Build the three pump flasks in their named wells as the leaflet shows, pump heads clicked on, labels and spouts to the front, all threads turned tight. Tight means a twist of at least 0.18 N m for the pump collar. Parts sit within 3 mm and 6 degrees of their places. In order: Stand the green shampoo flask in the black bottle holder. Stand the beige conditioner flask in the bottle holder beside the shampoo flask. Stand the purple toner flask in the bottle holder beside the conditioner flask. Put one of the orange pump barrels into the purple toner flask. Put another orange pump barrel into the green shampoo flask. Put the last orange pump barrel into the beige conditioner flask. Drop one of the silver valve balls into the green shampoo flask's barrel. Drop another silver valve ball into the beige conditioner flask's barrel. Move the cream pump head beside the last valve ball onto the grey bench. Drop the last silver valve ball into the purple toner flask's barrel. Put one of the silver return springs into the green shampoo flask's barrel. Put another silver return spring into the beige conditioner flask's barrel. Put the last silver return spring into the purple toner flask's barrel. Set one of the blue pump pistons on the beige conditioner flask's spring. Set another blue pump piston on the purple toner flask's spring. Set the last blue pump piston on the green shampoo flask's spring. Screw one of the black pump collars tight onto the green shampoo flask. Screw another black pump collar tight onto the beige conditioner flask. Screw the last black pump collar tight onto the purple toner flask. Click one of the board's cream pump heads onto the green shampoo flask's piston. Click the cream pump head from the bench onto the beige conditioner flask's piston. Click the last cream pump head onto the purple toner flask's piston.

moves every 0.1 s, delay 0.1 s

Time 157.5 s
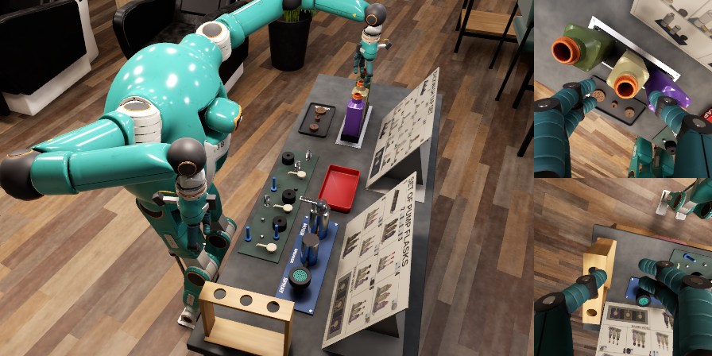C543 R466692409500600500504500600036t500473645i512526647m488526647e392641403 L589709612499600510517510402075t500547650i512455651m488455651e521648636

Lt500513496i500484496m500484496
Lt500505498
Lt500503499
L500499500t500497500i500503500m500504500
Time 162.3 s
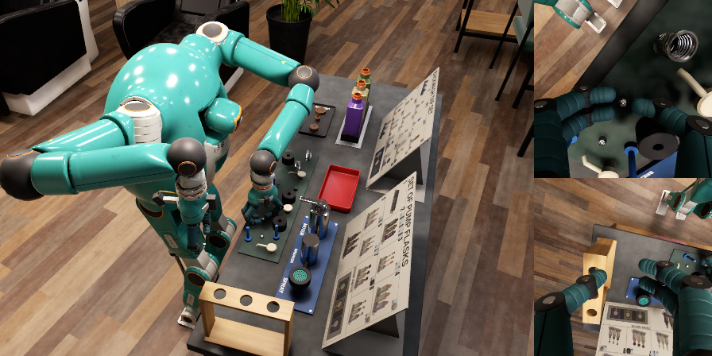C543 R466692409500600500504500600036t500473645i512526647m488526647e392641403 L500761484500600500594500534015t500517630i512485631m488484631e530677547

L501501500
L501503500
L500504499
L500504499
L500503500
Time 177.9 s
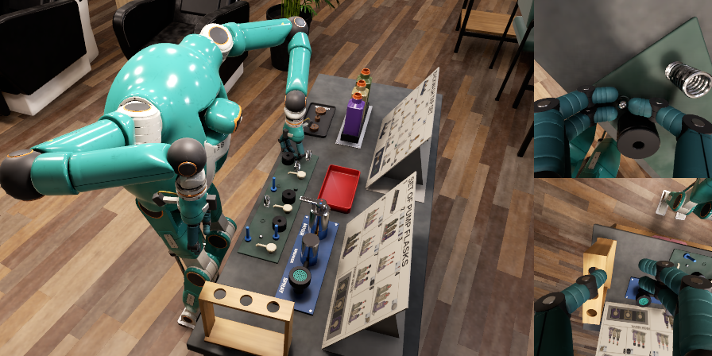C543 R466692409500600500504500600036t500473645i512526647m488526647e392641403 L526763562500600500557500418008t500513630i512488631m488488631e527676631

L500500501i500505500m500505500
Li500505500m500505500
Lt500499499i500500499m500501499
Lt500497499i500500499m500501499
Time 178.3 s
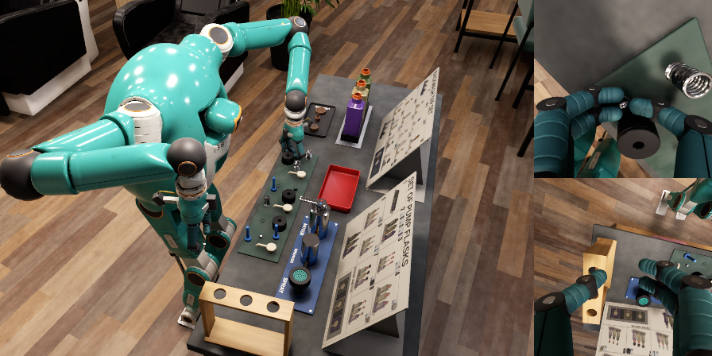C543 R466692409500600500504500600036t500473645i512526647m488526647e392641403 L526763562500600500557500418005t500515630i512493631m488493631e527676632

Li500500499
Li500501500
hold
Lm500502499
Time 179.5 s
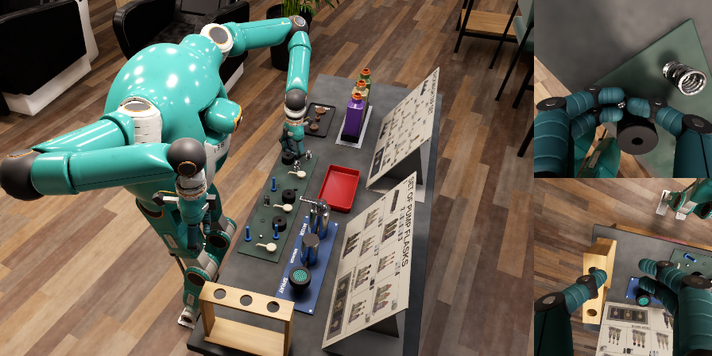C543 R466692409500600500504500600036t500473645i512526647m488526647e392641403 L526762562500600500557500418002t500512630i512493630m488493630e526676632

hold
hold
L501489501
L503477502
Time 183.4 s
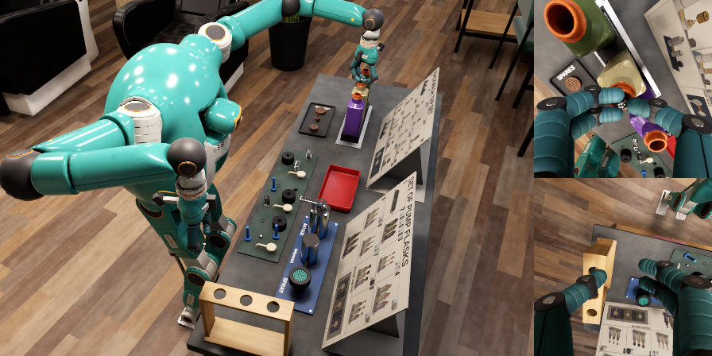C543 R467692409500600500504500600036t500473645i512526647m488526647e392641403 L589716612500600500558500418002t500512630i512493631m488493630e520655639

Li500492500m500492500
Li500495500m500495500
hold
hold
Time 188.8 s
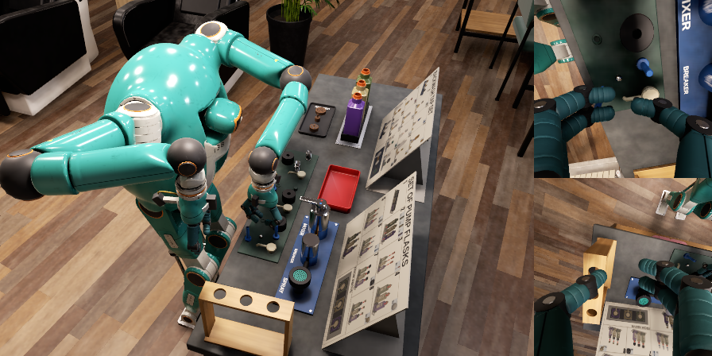C543 R466692409500600500504500600036t500473645i512526647m488526647e392641403 L500743466500600500582500443022t500520633i512481634m488481634e523671535

Lt500548509i500454509m500454509
Lm500468502
Lt500518498i500483499
Lt500508498i500490498m500490498
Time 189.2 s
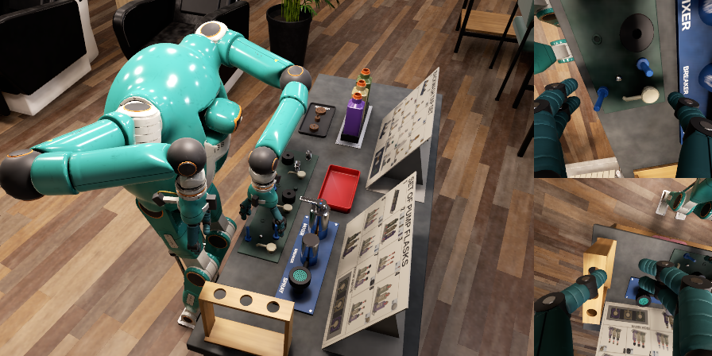C543 R466692409500600500504500600036t500473645i512526647m488526647e392641403 L500743466500600500582500443114t500567647i512436648m488436648e523671535

hold
L500500500500503500500t500496499i500503499m500502499
L501500497500516500500t500488500i500511500m500511500
L503500494500531500500t500488500i500511500m500512500
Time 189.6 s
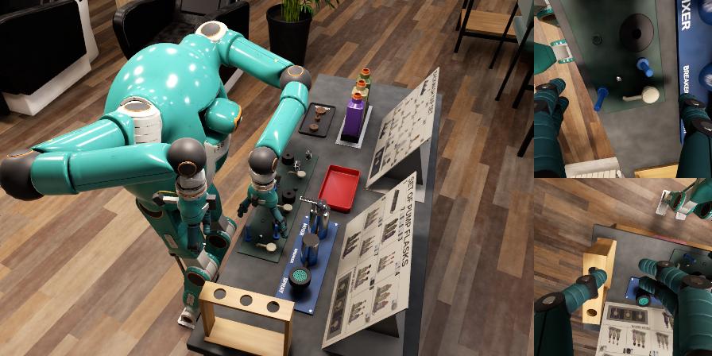C543 R467692409500600500504500600036t500473645i512526647m488526647e392641403 L500743466500600500579500438124t500571646i512430647m488430647e523671535

L504500492500538500500t500490500i500511500m500511500
L504501492501539500500t500493500i500511500m500511500
L504501492501539500500t500495500i500511500m500511500
L503501493500539500500t500495500i500511500m500511500
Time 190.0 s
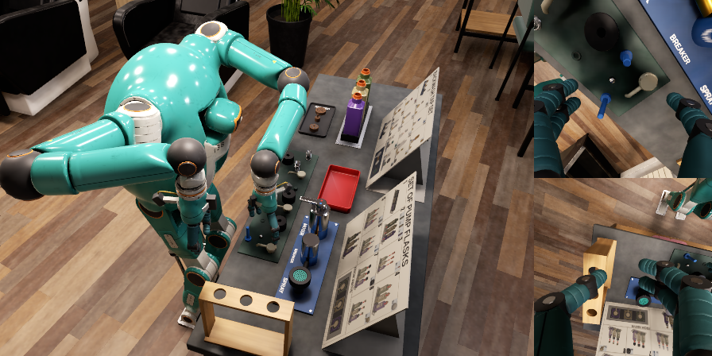C543 R467692409500600500504500600036t500473645i512526647m488526647e392641403 L502743463500600501540501408099t500559646i512443647m488443647e521671533

L503500493500539500500t500494500i500511500m500511500
L503500492501539500500t500493500i500511500m500511500
L504500492501539500500t500492500i500511500m500511500
L504501492500539500500t500491500i500511500m500512500
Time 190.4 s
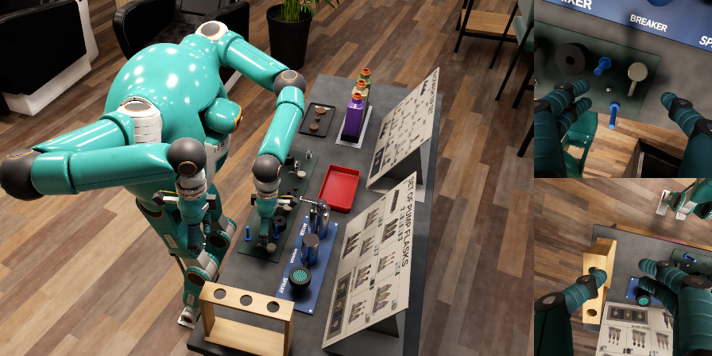C543 R467692409500600500504500600036t500473645i512526647m488526647e392641403 L504744459501600503474503403076t500551646i512458647m488458647e518672529

L503501493500539500500t500491500i500512500m500512500
L504500493500539499500t500491500i500505500m500505500
L504500493500539499500t500491499i500506499m500505499
L503501493500536500500t500489499
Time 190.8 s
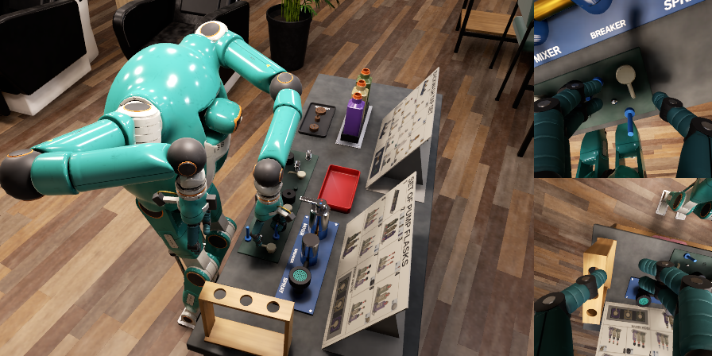C543 R467692409500600500504500600036t500473645i512526647m488526647e392641403 L505744456502600502429503429056t500542646i512468647m488469647e516672527

L502501496500522500500t500499500i500502500
L500500498500508500500t500499500i500503500m500503500
Lt500495500i500501500m500501500
L500500500t500495500
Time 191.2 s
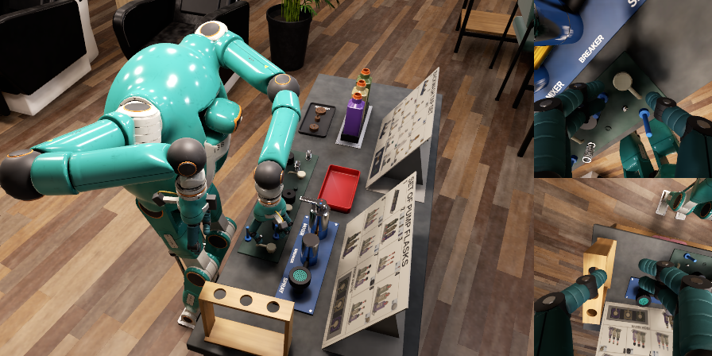C543 R467692409500600500504500600036t500473645i512526647m488526647e392641403 L506744454503600502409504458046t500536646i512472647m488472646e514672526

Lt500495500
L500502500t500499500i500501500m500501500
L500508500t500498500i500499500m500499500
L500515501
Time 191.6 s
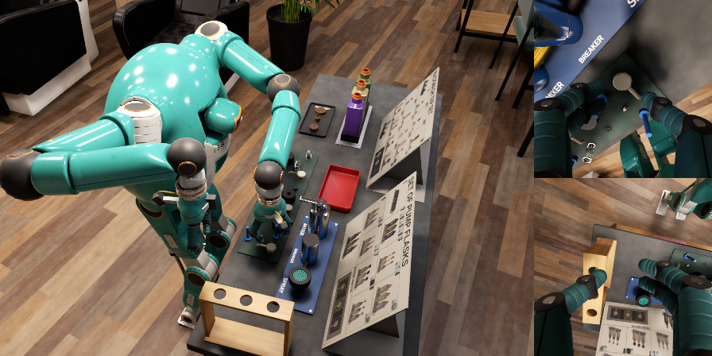C543 R467692409500600500504500600036t500473645i512526647m488526647e392641403 L506745454503600502409504458040t500530646i512473646m488473646e514673526

L500521501i500499500
L501523500
L501520500
L500514500
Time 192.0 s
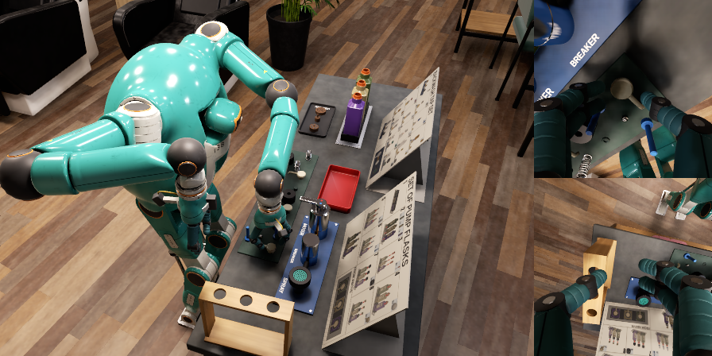C543 R467692409500600500504500600036t500473645i512526647m488526647e392641403 L506754454503600502409503458040t500529646i512472646m488472646e512678525

L500507500
L500502500
hold
hold
Lt500495500i500505500m500504500
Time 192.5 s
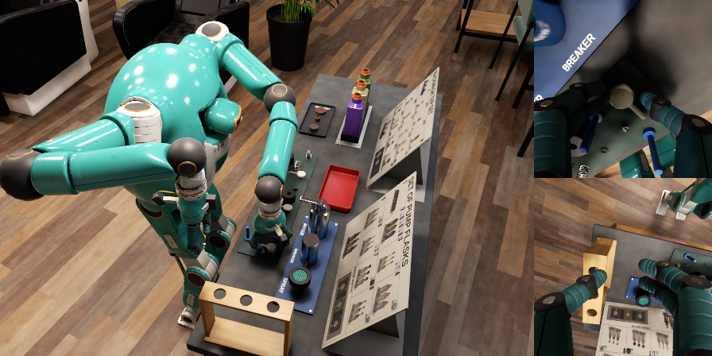C543 R466692409500600500504500600036t500473645i512526647m488526647e392641403 L506757454503600502409503458040t500529646i512472646m488472646e512679525

hold
Lt500495500m500504500
Lt500495500i500505500m500504500
Lt500495500i500505500m500504500
Lt500495500m500504500
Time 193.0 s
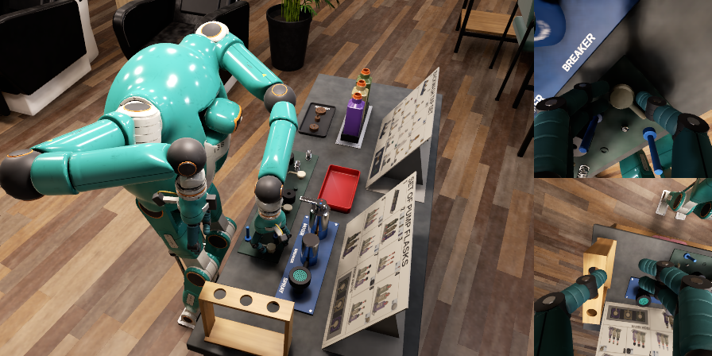C543 R466692409500600500504500600036t500473645i512526647m488526647e392641403 L506757454503600502409503458028t500522646i512478646m488477646e512679525

Lt500495500i500505500m500504500
Lt500500499i500499500m500504501
Lt500498499i500501499m500499500
Lt500491497i500506498m500504498
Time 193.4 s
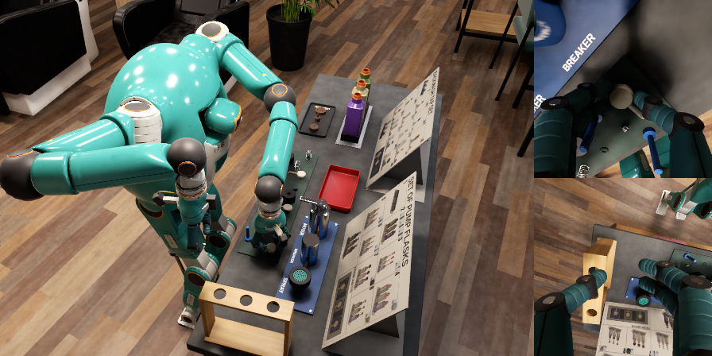C543 R466692409500600500504500600036t500473645i512526647m488526647e392641403 L506757454503600502409504458024t500521646i512479647m488480647e512679525

Lt500485495i500511497m500508497
Lm500509497
hold
hold
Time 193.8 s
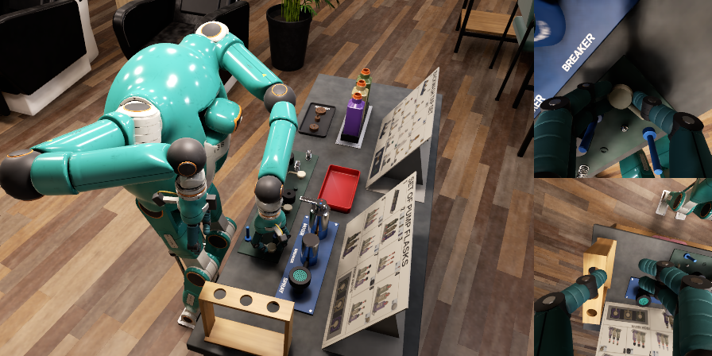C543 R466692409500600500504500600036t500473645i512526647m488526647e392641403 L506757454503600502409503458021t500518645i512480647m488480646e512679525

Li500511496
Lm500509497
Lt500487495
hold
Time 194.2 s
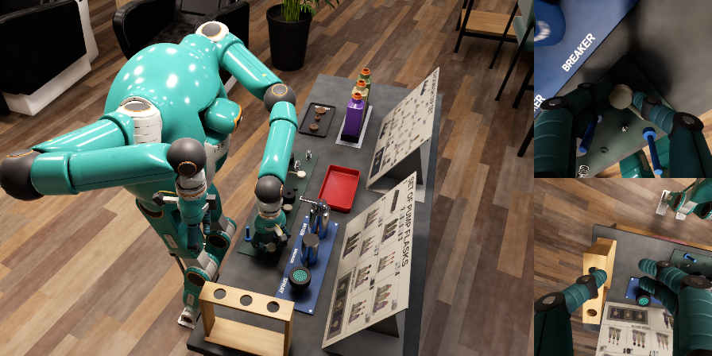C543 R466692409500600500504500600036t500473645i512526647m488526647e392641403 L506757454503600502409503458021t500518645i512480646m488481646e512679525

Lt500486494i500512496m500509497
Lm500510497
Lt500485494
L500497500
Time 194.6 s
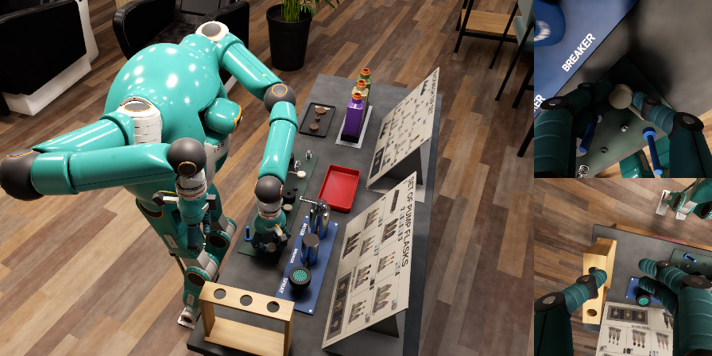C543 R466692409500600500504500600036t500473645i512526647m488526647e392641403 L506757454503600502409503458021t500518645i512480646m488481646e512679525

L500488500i500513496
L500477501t500485494m500511497
L500466505t500484494
L500461510m500511496
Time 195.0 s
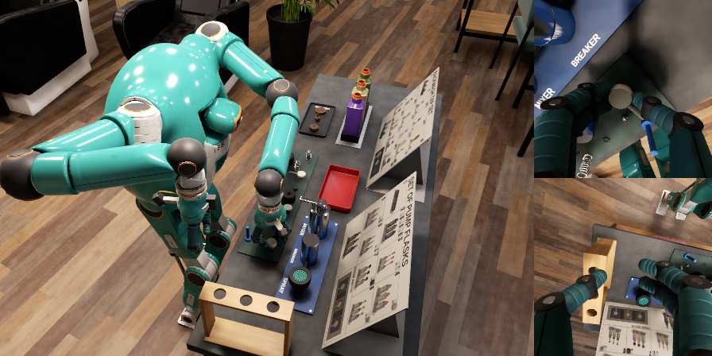C543 R466692409500600500504500600036t500473645i512526647m488526647e392641403 L506747455503600502409504458021t500518645i512480646m488481646e515673527

L500465519i500514495m500512496
L500473528t500484493
L500482538500501500500
L501491546
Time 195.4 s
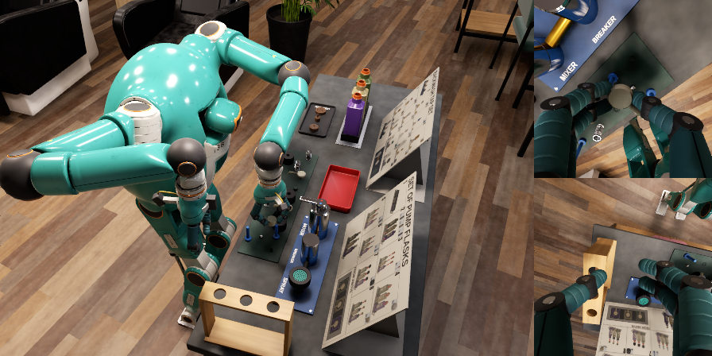C543 R466692409500600500504500600036t500473645i512526647m488526647e392641403 L506735467504600501409504458020t500518645i512480646m488481646e525665537

L503498550501501501500
L506501552
L510503553
L513505552
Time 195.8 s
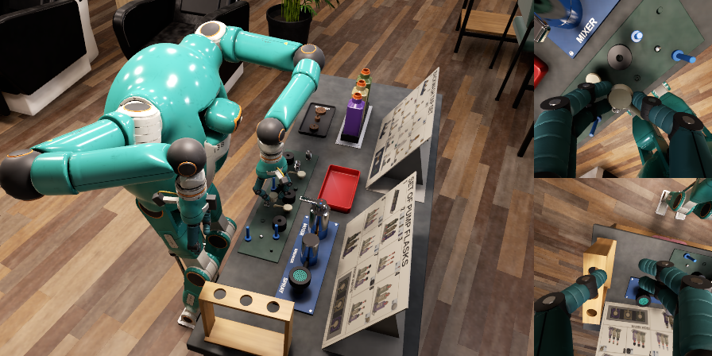C543 R466692409500600500504500600036t500473645i512526647m488526647e392641403 L508734490504600501409504459020t500518645i512480646m488481646e536662557

L515505551501501501500
L517505550
L519505549501501500500
L520506549
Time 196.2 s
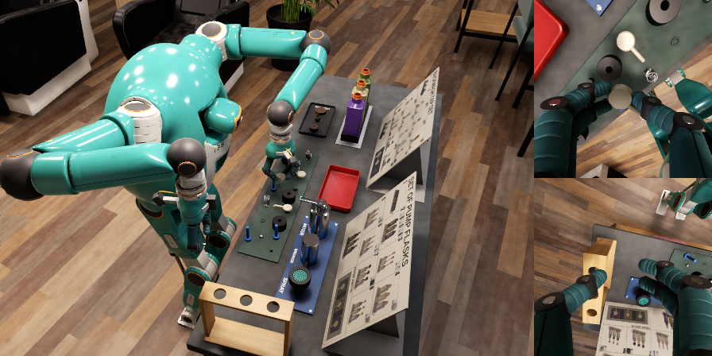C543 R467692409500600500504500600036t500473645i512526647m488526647e392641403 L516736512503600501408504460020t500518645i512480646m488481646e541662579

L521506549
L521505549500501500500
L521505549
L521506549
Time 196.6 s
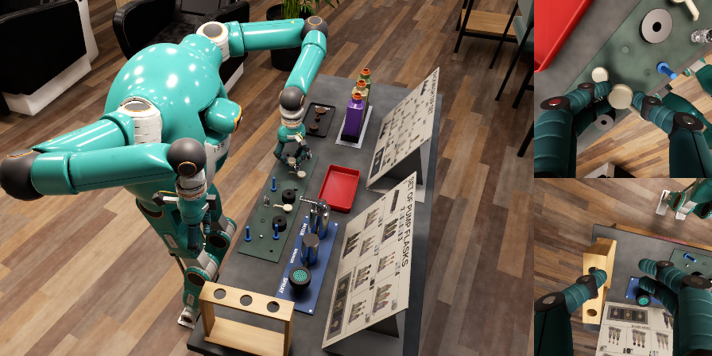C543 R467692409500600500504500600036t500473645i512526647m488526647e392641403 L524738532503600501408503461020t500518645i512480646m488481646e540662598

L521506548501501500500
L521505548
L521506548e478491545
L521508548500501500500e476491541
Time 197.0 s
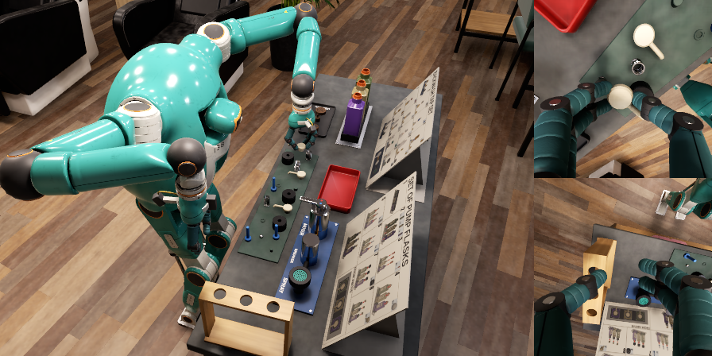C543 R467692409500600500504500600036t500473645i512526647m488526647e392641403 L534741556503600501407504462020t500518645i512480646m488481646e530659626

L520511547
L519515545
L515520536
L511523525
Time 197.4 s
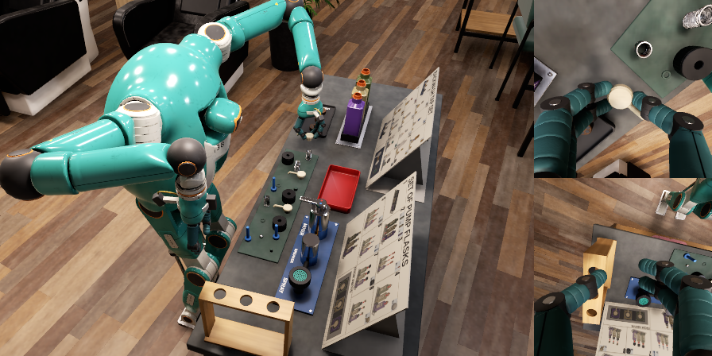C543 R466692409500600500504500600036t500473645i512526647m488526647e392641403 L542748575503600501407503463020t500518645i512480646m488481646e521658639

L506522514
L502519505
L500511500
L500503500
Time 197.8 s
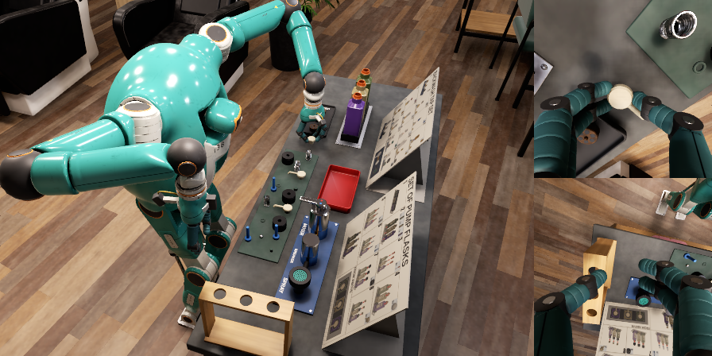C543 R467692409500600500504500600036t500473645i512526647m488526647e392641403 L543756579503600502407503463020t500518645i512480646m488481646e520662640

hold
L500500500500501500500
hold
hold
L500502499
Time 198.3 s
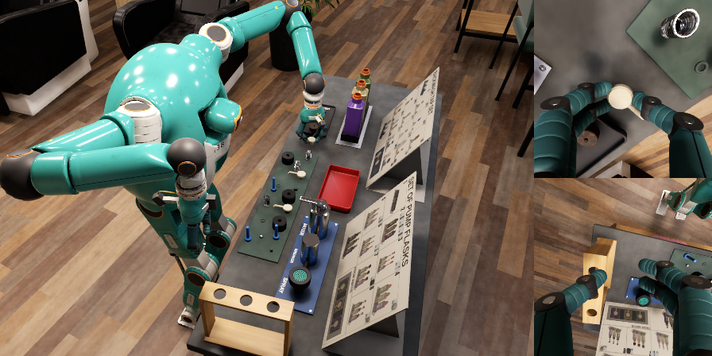C543 R467692409500600500504500600036t500473645i512526647m488526647e392641403 L543756579503600501407503464020t500518645i512480646m488481646e520662640

L500504499
L501505499
L501504500
L500503500
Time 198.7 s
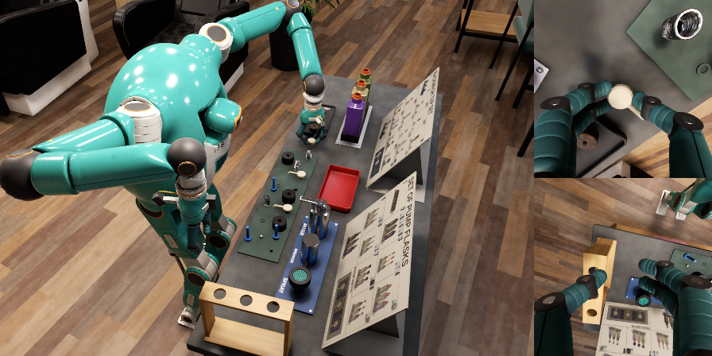C543 R466692409500600500504500600036t500473645i512526647m488526647e392641403 L544758578503600501407503464020t500518645i512480646m488481646e521663639

L500502500
hold
L500501500
hold
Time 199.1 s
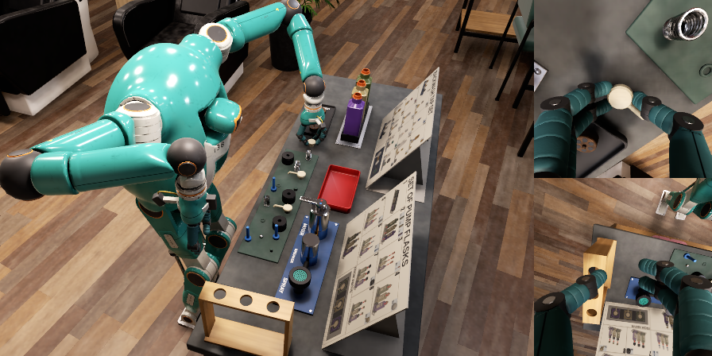C543 R466692409500600500504500600036t500473645i512526647m488526647e392641403 L544758578503600501407503464020t500518645i512480646m488481646e521663639

hold
Lt500488496i500511497m500510497
Lt500496499i500504499m500503499
Lt500501500i500499500m500499500
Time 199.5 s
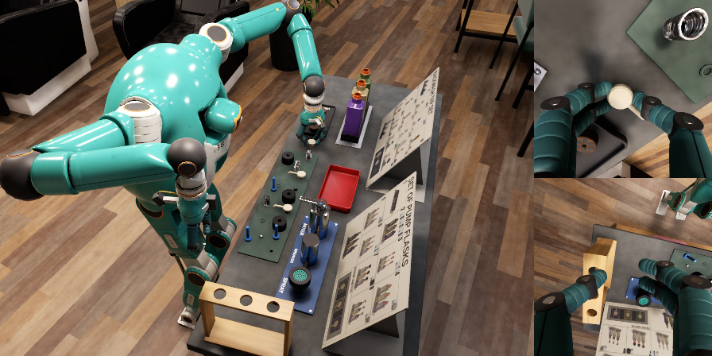C543 R466692409500600500504500600036t500473645i512526647m488526647e392641403 L544758578503600501407503464021t500519645i512480646m488481646e521663639

Lt500502500i500498500m500498500
Lt500503500i500497500m500497500
Lt500504500i500496500m500496500
L500500500t500508500i500493500m500493500
Lt500506500i500496500m500495500
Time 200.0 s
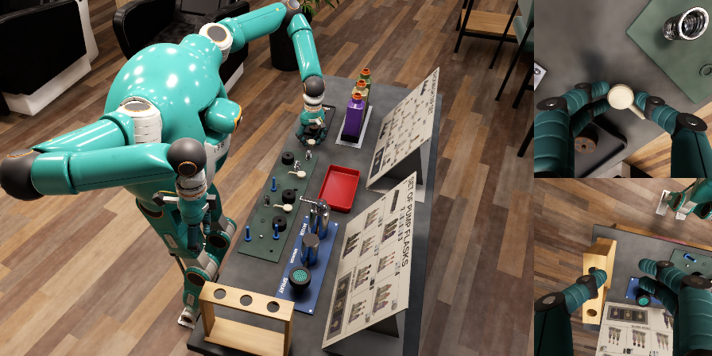C543 R467692409500600500504500600036t500473645i512526647m488526647e392641403 L544758578503600501407503464032t500524646i512475647m488476646e521663639

hold
hold
Lt500501500
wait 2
L500493500
L500486500
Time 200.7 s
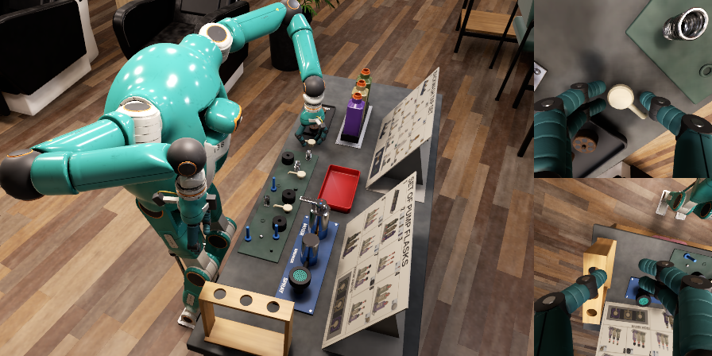C543 R467692409500600500504500600036t500473645i512526647m488526647e392641403 L543758578503600502407503464039t500529646i512473647m488473646e521663640

L500483500
L500484500
L500490500
hold
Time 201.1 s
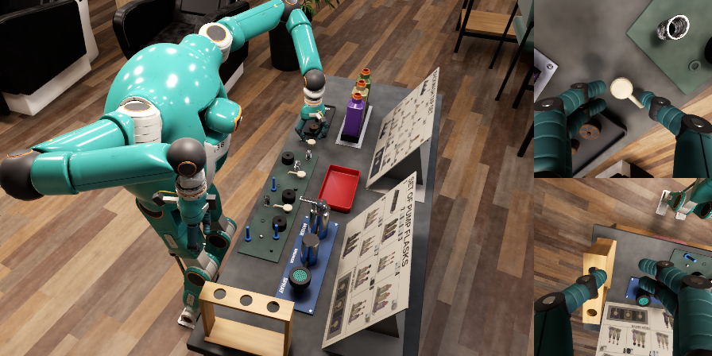C543 R466692409500600500504500600036t500473645i512526647m488526647e392641403 L544751578503600501407504464039t500529646i512473647m488473646e519660641

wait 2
Lt500502501i500498501m500498501
Lt500514503i500487503m500487503
Lt500530504i500472504m500470504
Lt500536501i500460500m500465501
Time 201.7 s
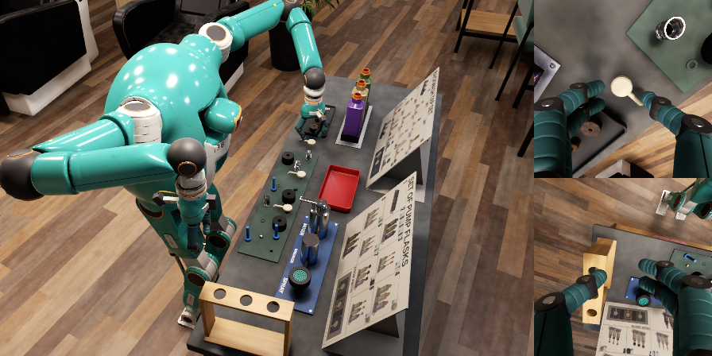C543 R466692409500600500504500600036t500473645i512526647m488526647e392641403 L543751578503600501407503464054t500537648i512465649m488465649e519660641

Lt500533496i500470497m500467497
Lt500519496i500480496
Lt500510497m500489497
hold
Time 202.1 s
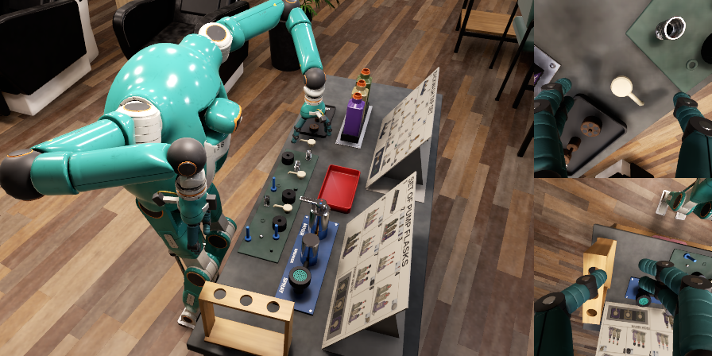C543 R466692409500600500504500600036t500473645i512526647m488526647e392641403 L543751578503600501407503464126t500573646i512429648m488429647e519660641

Lt500501499i500498499
L500494500t500492500i500508500m500508500
L500484499t500488500i500511500m500512500e497489502
L498478495500499500500t500489500i500511500m500511500e498487500
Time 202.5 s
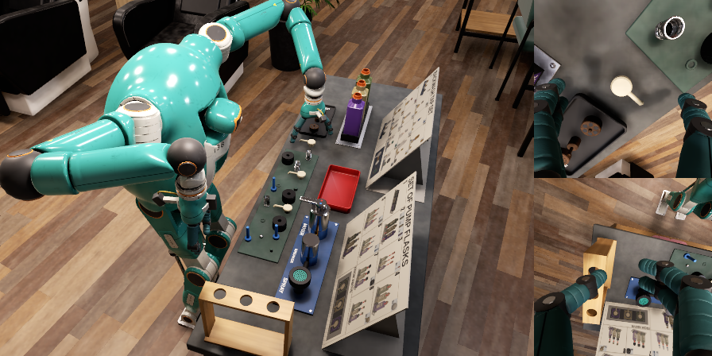C543 R467692409500600500504500600036t500473645i512526647m488526647e392641403 L543750578503600501407503464126t500573646i512429647m488428647e519659641

L495477487500498500500t500492499i500510499m500510499
L491480477500496500500t500494499i500510499m500511499
L487484466500491500500t500494500i500510500m500511500
L484491458500487501500t500494500i500512500m500512500
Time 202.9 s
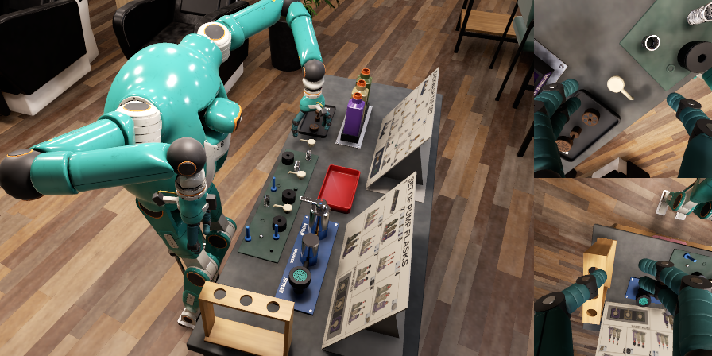C543 R466692409500600500504500600036t500473645i512526647m488526647e392641403 L540740571503600501409504459096t500559645i512445647m488446646e522655636

L481497454500485501500t500493500i500512497m500513495e526506463
L480500453500485501500t500492500i500511493m500512492e526507458
L481502452500485500500t500492500i500513486m500513485e524509455
L481504452499485500500t500491497i500512487m500511488e521511453
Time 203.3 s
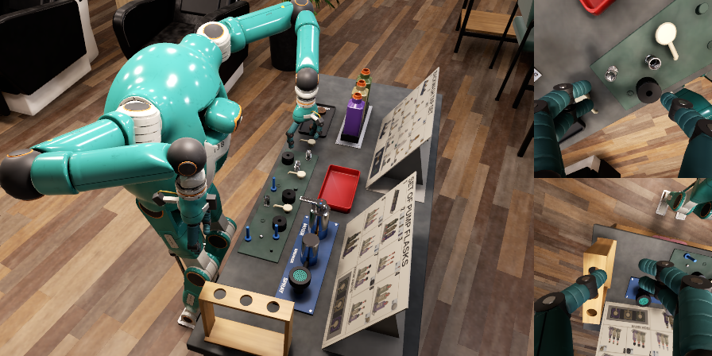C543 R467692409500600500504500600036t500473645i512526647m488526647e392641403 L532738550502600502420503440072t500551646i512460642m488462640e534659618

L481504452499485500500t500491494i500511491m500510493e517510452
L480504453500484501500t500491490i500510496m500510497e513511450
L481504453499484500500t500487487i500510499m500513500e509510449
L481504453499485500500t500489490i500512500m500511500
